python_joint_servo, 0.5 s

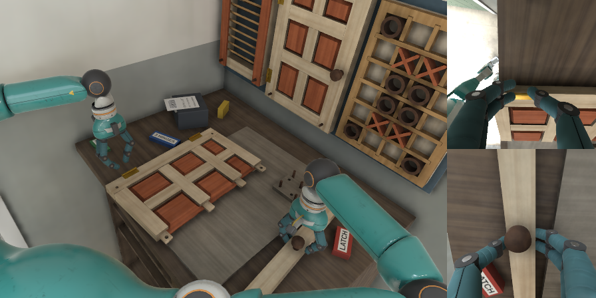R joints 127 109 -95 121 105 -86 -26, 407 -385 28, -1 0 -100, 46 89 0, 37, tips 0 -27 145, 12 27 146, -12 27 146. L joints 119 69 -74 98 -66 90 26, 504 149 67, -11 -18 -98, 85 -52 0, 18, tips 0 18 146, 12 -17 147, -12 -17 146. Torso joints 370. Base. Camera -128 -286 742, 75 16 -65, 25 -97 6
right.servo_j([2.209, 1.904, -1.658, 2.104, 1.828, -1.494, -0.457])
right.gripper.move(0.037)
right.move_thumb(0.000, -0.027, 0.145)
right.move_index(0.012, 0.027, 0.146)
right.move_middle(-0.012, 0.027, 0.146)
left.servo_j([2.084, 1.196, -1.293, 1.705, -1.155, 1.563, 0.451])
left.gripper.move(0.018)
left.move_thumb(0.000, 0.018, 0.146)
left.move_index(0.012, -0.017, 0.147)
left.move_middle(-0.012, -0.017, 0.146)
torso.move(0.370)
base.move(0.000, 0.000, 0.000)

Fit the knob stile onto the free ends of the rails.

right.servo_j([2.247, 1.889, -1.600, 2.079, 1.875, -1.578, -0.444])
right.gripper.move(0.022)
right.move_thumb(0.000, 0.006, 0.130)
right.move_index(0.012, 0.000, 0.137)
right.move_middle(-0.012, 0.001, 0.137)
left.servo_j([2.083, 1.197, -1.293, 1.705, -1.155, 1.563, 0.451])
left.move_thumb(0.000, 0.018, 0.145)
left.move_index(0.012, -0.018, 0.147)
